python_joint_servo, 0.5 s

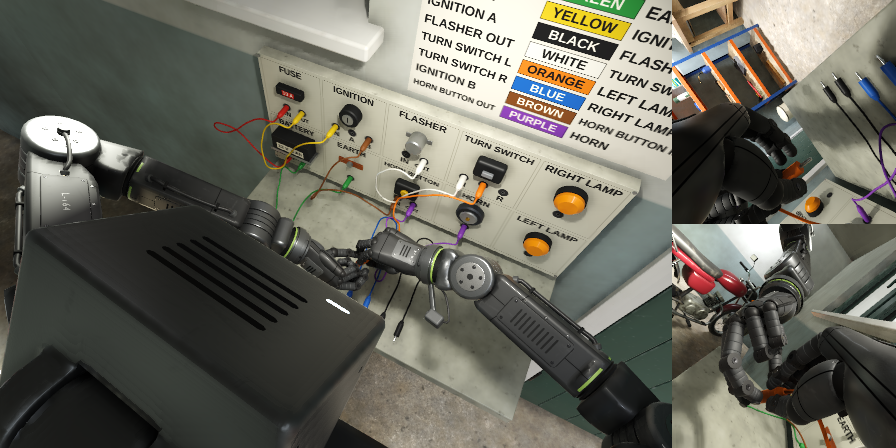R joints 60 39 -82 108 115 -26 -62, 426 53 177, 9 55 -83, -9 84 54, 4, tips 11 29 105, 20 45 106, 5 46 105, -9 36 47, -18 35 43. L joints 86 59 -120 128 67 -5 -90, 418 65 161, 77 -51 -39, 63 72 30, 21, tips 13 -22 105, 20 -56 105, 6 -56 105, -8 -35 50, -18 -34 46. Torso joints 769. Base. Camera 81 -81 868, 47 27 -84, 48 -88 -1
right.servo_j([1.053, 0.687, -1.433, 1.880, 2.012, -0.459, -1.086])
right.gripper.move(0.004)
right.move_thumb(0.011, 0.029, 0.105)
right.move_index(0.020, 0.045, 0.106)
right.move_middle(0.005, 0.046, 0.105)
right.move_ring(-0.009, 0.036, 0.047)
right.move_little(-0.018, 0.035, 0.043)
left.servo_j([1.501, 1.033, -2.091, 2.231, 1.163, -0.091, -1.576])
left.gripper.move(0.021)
left.move_thumb(0.013, -0.022, 0.105)
left.move_index(0.020, -0.056, 0.105)
left.move_middle(0.006, -0.056, 0.105)
left.move_ring(-0.008, -0.035, 0.050)
left.move_little(-0.018, -0.034, 0.046)
torso.move(0.769)
base.move(0.000, 0.000, 0.000)

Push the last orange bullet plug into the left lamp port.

right.servo_j([1.054, 0.687, -1.434, 1.881, 2.011, -0.458, -1.085])
right.gripper.move(0.000)
right.move_thumb(0.013, 0.040, 0.101)
right.move_index(0.018, 0.037, 0.103)
right.move_middle(0.005, 0.043, 0.103)
right.move_little(-0.018, 0.035, 0.042)
left.servo_j([1.515, 1.064, -2.105, 2.262, 1.161, -0.095, -1.583])
left.move_thumb(0.013, -0.022, 0.104)
left.move_ring(-0.008, -0.035, 0.054)
left.move_little(-0.018, -0.033, 0.049)
